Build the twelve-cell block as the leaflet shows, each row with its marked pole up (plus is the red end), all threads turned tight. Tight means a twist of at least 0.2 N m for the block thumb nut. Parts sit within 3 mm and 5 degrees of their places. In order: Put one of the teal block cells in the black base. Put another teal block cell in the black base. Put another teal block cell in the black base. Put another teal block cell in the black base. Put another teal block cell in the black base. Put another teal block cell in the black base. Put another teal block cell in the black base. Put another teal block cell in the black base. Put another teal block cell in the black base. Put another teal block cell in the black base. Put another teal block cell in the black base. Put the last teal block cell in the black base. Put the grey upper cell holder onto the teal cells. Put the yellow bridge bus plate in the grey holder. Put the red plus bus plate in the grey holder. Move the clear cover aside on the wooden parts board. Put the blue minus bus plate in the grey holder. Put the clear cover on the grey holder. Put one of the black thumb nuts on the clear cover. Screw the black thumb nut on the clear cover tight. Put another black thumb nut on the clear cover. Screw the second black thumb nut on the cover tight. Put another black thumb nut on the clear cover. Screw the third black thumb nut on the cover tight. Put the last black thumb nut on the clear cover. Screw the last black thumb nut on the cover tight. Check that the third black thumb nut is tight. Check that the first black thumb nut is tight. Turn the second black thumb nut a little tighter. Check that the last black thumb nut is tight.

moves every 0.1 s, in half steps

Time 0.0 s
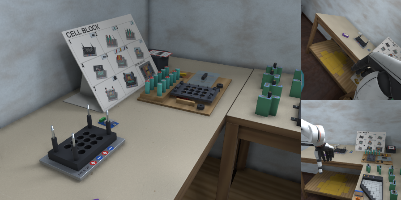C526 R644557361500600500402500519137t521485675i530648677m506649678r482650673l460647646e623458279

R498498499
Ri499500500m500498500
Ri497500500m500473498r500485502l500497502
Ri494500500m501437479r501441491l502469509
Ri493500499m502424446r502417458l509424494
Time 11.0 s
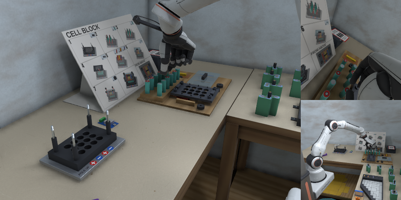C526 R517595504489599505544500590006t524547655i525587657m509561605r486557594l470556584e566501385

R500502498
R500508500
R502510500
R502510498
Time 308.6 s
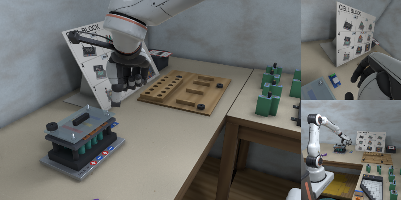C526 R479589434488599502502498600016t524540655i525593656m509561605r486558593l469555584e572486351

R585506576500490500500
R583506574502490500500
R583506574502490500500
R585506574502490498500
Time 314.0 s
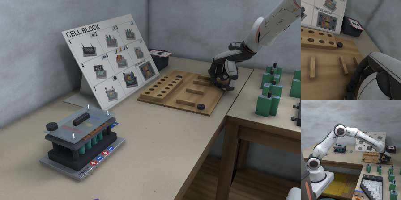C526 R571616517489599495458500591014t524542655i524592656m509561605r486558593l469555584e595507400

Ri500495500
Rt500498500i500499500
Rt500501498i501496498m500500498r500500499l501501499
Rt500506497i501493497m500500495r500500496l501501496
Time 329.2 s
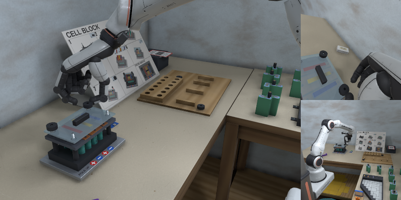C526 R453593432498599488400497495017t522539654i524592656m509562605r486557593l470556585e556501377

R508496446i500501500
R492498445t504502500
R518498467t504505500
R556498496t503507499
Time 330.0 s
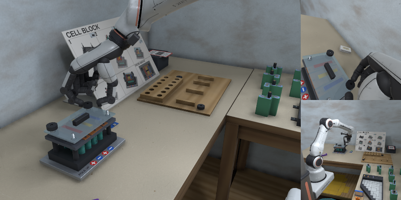C526 R459592431497599488400497495017t525541655i524597657m509562605r486557593l470556585e561497374

R480500533i500496499
R443498506i501496499
R463500479i500499500
R505498458
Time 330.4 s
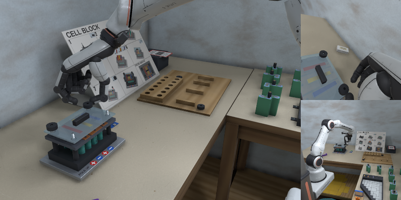C526 R453593432498599488400497495016t522540655i524592656m509562605r486557593l470556585e556501377

R506496444
R490498445
R518500467t504505499
R556498498t502506499
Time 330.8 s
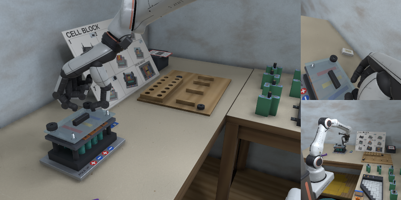C526 R456593424497599488400497495016t525540655i524593656m509562605r486557593l470556585e560496371

R543496523t501502500
R502498536t499500500
R499500550t499499500i500499499
R510500551
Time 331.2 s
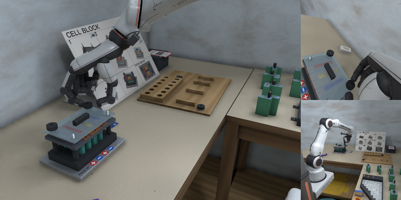C526 R459592431497599488400497495017t524541655i524596657m509562605r486557593l470556585e561497373

R482500533i500496499
R443500508i500496499
R461500479i500499500
R507498462
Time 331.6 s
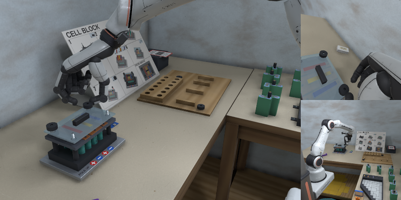C526 R453593432498599488400498495017t522539655i524593656m509562605r486557593l470556585e556501377

R524494470
R517496483500496502500
R506500496500476500500t502502499
R500500500500454500500t501501500
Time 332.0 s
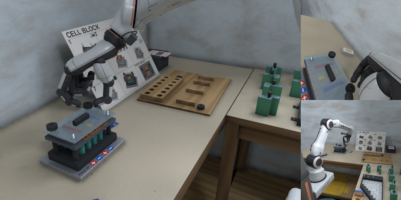C526 R456592429498599488402496483016t525540654i524593656m509562605r486557593l470556585e558499375

R498500500500444500500
R500498498498440500500
R502498498498440498500t499500500
R500500500498442498500
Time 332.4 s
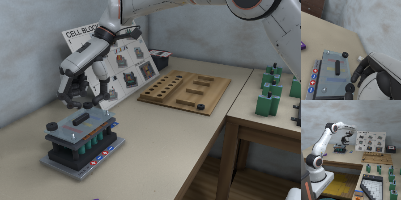C526 R456592429504599489419497442015t524541655i524593656m509562605r486557593l470556585e550510385

R500500498498442498500
R500500498498442498500
R500500496498452498500
R500500496498464498500
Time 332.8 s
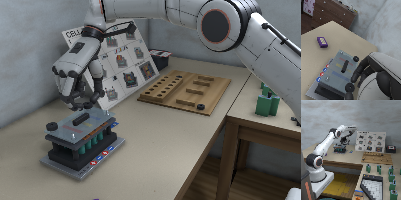C526 R455592428507599491447496415015t524541655i524593656m509562605r486557593l470556585e539526392

R502500496498468498500
R502500498498474498500
R502502496498486496500
hold
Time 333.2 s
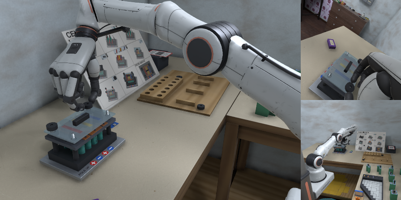C526 R455592429509599492460496408015t524541655i524593656m509562605r486557593l470556585e533540396

R504500496500500498500
hold
hold
R504500498t500505500i500495500
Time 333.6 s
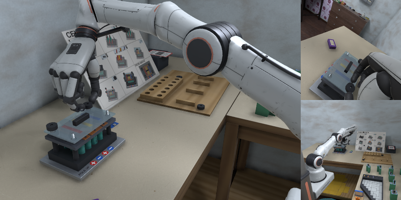C526 R456593428510599492460497408015t524541655i524593656m509562605r486557593l470556585e533540396

R504502496
Ri501495500
R502500498500502500500t500498500i500498500
R504500498500514500500t501504497i501494497m500500499r500500499l501500499
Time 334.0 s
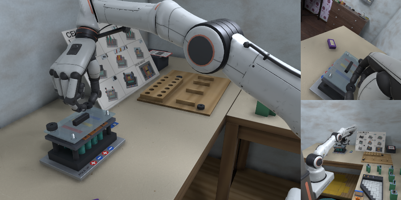C526 R456593428510599492459497409011t523543655i525588657m509561605r486557593l470556585e534538396

R504500500500528500500t502512495i502488494m500500496r500500496l501500496
R504496500500534502500t503517493i503484492m500500495
R502496500500536502500m500500495r500500496l501500496
R502496500502536502500t503517493i503485493m500500495r500500496l501501496
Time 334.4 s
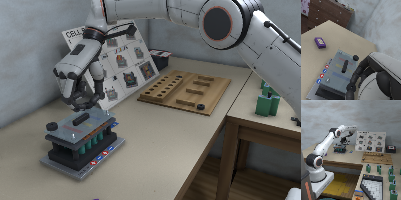C526 R456594428509599489437497422008t523545653i525586655m509561599r486557589l470556580e540525392

R504494500502536502500i503485493m500500496r500501496
R504494500502536504500m500500496r500501496l500501497
R502496500502536504500m500500496r500501496l500500497
R502496500502536502500m500500496r499501496l500501497
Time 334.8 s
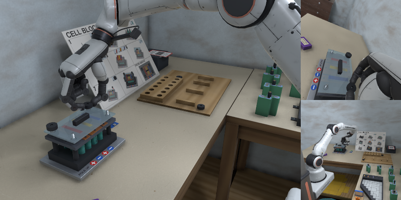C526 R456593428505599488421497439008t523545653i526586656m509562594r486557584l470557576e547514387

R502496500502536502500t504517494m500501496r499501497l500501497
R502496500502536502500
R504494498502536502500m500502498r500502498l500501498
R504496498502536502500
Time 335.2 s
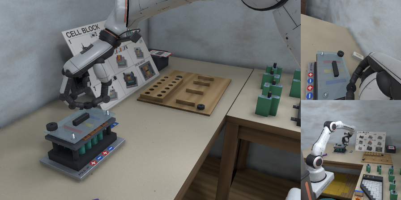C526 R456593428501599487406497466008t523545654i526586656m509563590r486559580l469559573e553505382

R502496500502536502500
R502496498502536500500t505516493r499502499
R502496498502536500500
R502496498502534502500
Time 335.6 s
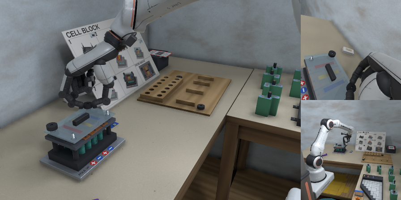C526 R456593429498599487400497492009t524545654i526586656m509564589r485561579l469559572e558499375

R502496498502534502500
R502496498502536500500
R502496498502534500500
R502496498502528500500
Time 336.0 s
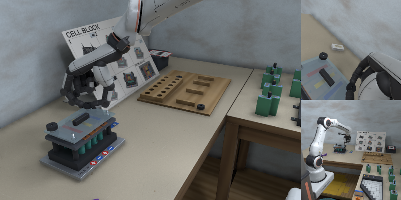C526 R456593429495599488402497517009t524545654i526586656m509564589r485561579l469559572e562494369

R502496498502522500500
R502496498502518500500
R500496498502518500500
R500496498502518500500
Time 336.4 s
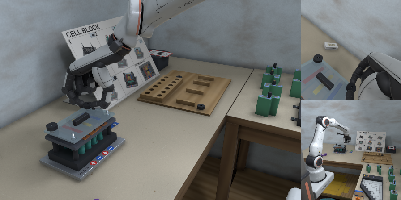C526 R456593429493599489405497531009t524545654i526586656m509564589r485561579l469559572e564492366

R502496498500518500500
R502496498500518500500
R500496498502516500500
R500496498502510500500
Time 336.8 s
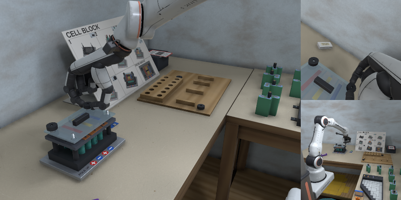C526 R456593429492599490410497542009t524545654i526586656m509564589r485561579l469559572e566491363

hold
hold
Rt503513495i501488494
Rt501504499i500496499
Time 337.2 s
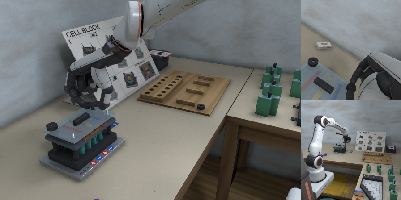C526 R456593429492599491410497543009t523545654i525586656m509564589r485561579l469559572e566491363

Rt500499500i501500500
Rt500499500i500501500
Rt500499499i500502499
Rt501498499i500502499
Rt501497500i500503500
hold
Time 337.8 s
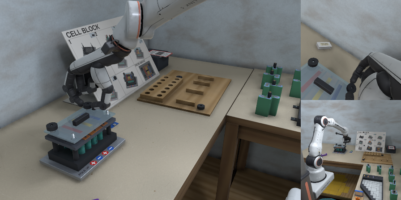C526 R456593429492599491410496543014t523541654i525589656m509564589r485561579l469559572e566491363

Rt500499500i499503500m500499503r500499502l500499502
Ri499502500m500499508r500498506l501498505
Rt500501500m500499508r501498505l501496506
Rt501501501m500500509r501498509l500498507
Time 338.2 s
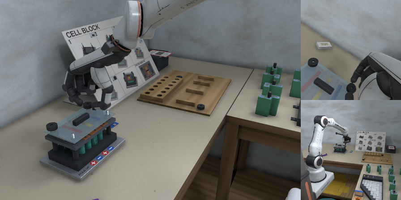C526 R456593429492599491410496543016t523540654i524592656m509563597r486559585l469557577e566491363

Rt501500501m500499508r500499506l500500505
Rr499499506l501501504
R502498498500496500500
R502496500500478500500m500500502r500500503l501500502
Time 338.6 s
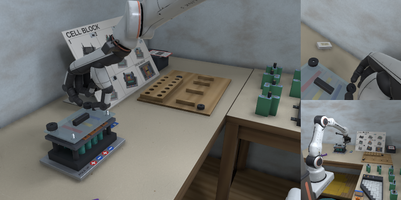C526 R456593428492599491409497542016t524540655i524593656m509561604r486557592l470556583e566491363

R502494500500458500500l500499502
R502496500498446500500r500500501
R500496500498440500500
R498498500498438502500l501500500
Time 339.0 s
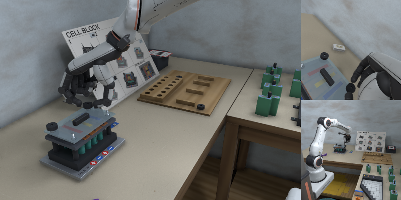C526 R456592429496599489400497506016t524540655i524593656m509561606r486557594l469555585e561495371

R500498500498438502500
R500500498498438500500
R500500498498440498500
R500500498498438498500
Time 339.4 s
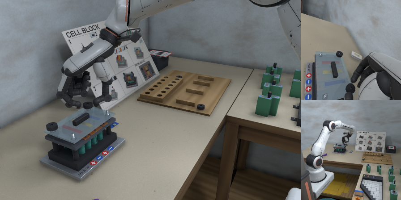C526 R456592428501599489408497460016t524540655i524593656m509561606r486557594l470556584e553505381

R500500498496438500500
R500502498496440500500
R500504498498440498500
R500502496498458498500
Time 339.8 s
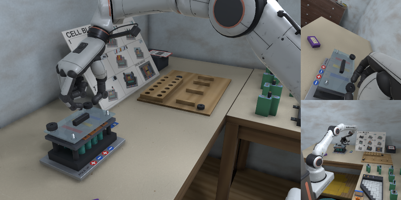C526 R456593429505599490432496427016t524540655i524593656m509561606r486557594l470556584e542521391

R502502496498482498500
R504498496498496498500
hold
hold
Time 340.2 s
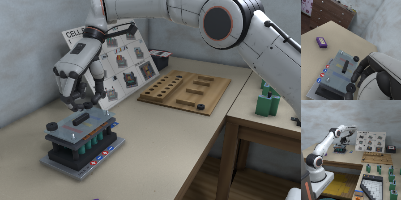C526 R456593428507599490442496418016t524540655i524593656m509561606r486557594l470556584e540525392

hold
Rt500504500i500497501
Rt500505500i500496501
Ri501495500
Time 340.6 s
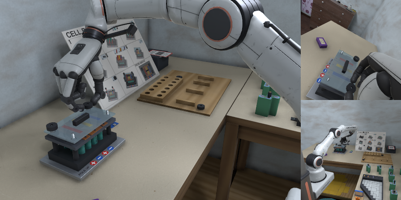C526 R456593428508599490442496418012t524543655i524591657m509561606r486557594l470556584e540525392

Rt500498500i501494500
Ri501494500
Rt500503498i500496498m499500499r500500499
R502500500t501512496i501492495m500500496r500500496l500500497
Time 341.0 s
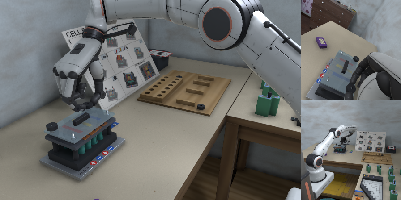C526 R456593428508599490442496418011t524541655i525586657m509561605r486557594l470556584e540525392

Rt502518493i503486492m500499495l501500496
Rt502517493i503486492m500500495r500500496l501501496
Rt502518493i503484492m500500495r500500496l501501496
R500498498500504500500m500500495r500500496
